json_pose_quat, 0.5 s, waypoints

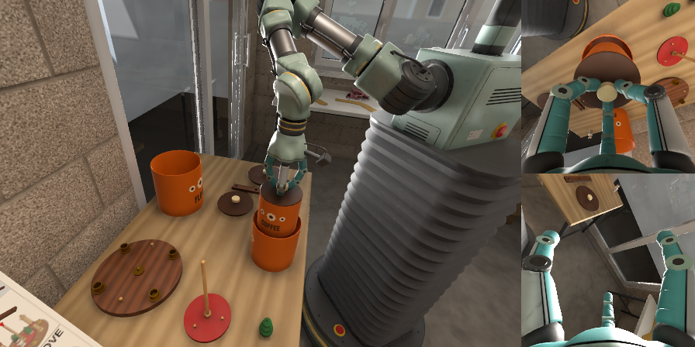R 417 -116 1102, 28 77 -57, 95 -13 29, 142, tips 0 -82 147, 71 41 147, -71 41 147. L 45 511 998, 0 1 -100, -84 54 1, 23, tips 0 18 146, 18 -10 145, -16 -9 145. Base. Camera -377 776 1366, 74 -36 -56, -39 -92 7
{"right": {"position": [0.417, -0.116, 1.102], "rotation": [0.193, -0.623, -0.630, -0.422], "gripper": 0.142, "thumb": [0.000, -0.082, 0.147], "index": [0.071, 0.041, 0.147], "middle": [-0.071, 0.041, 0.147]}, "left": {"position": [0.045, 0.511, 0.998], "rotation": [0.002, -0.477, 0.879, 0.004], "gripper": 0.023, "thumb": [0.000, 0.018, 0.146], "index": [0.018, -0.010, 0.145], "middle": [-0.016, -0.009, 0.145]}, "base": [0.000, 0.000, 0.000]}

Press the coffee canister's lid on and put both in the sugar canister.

{"right": {"position": [0.417, -0.115, 1.102]}, "left": {"position": [0.044, 0.510, 0.889], "rotation": [0.001, -0.478, 0.878, 0.005], "gripper": 0.008, "thumb": [0.000, -0.010, 0.129], "index": [-0.015, 0.009, 0.120], "middle": [0.018, 0.011, 0.118]}}
